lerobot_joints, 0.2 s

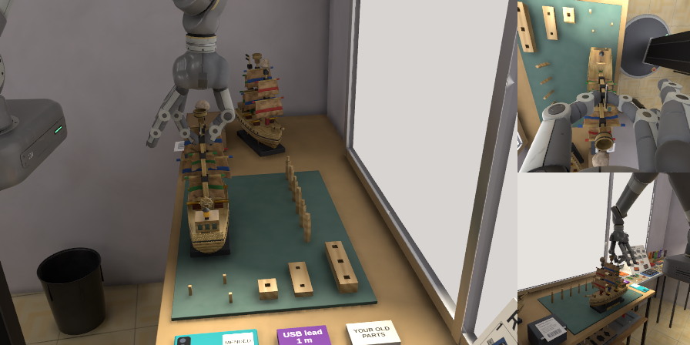R joints -85 47 -79 123 30 75 130, 439 156 284, -7 -4 -100, -99 -11 8, 7, tips 0 -16 175, 30 100 175, 0 14 178, -30 100 175. Torso joints 845. Base. Camera 598 -830 668, -4 90 -43, 100 3 -3
{"j1.pos": -85.3, "j2.pos": 46.5, "j3.pos": -79.4, "j4.pos": 123.1, "j5.pos": 29.7, "j6.pos": 75.2, "j7.pos": 130.0, "grip.pos": 4, "thumb_x.pos": 0.0, "thumb_y.pos": -15.9, "thumb_z.pos": 175.1, "index_x.pos": 30.3, "index_y.pos": 99.8, "index_z.pos": 174.7, "middle_x.pos": 0.0, "middle_y.pos": 14.1, "middle_z.pos": 177.7, "ring_x.pos": -30.3, "ring_y.pos": 99.8, "ring_z.pos": 174.7, "t1.pos": 845.4, "forward.pos": 0.0, "left.pos": 0.0, "turn_left.pos": 0.0}

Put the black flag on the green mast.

{"j1.pos": -85.0, "j2.pos": 46.9, "j3.pos": -78.9, "j4.pos": 123.3, "j5.pos": 30.4, "j6.pos": 74.8, "j7.pos": 129.9, "grip.pos": 0, "thumb_x.pos": 0.0, "thumb_y.pos": -0.2, "thumb_z.pos": 168.1, "index_x.pos": 30.3, "index_y.pos": 99.5, "index_z.pos": 174.8, "middle_x.pos": 0.0, "middle_y.pos": -11.8, "middle_z.pos": 165.6, "ring_x.pos": -30.3, "ring_y.pos": 99.5, "ring_z.pos": 174.8, "t1.pos": 845.4, "forward.pos": 0.0, "left.pos": 0.0, "turn_left.pos": 0.0}
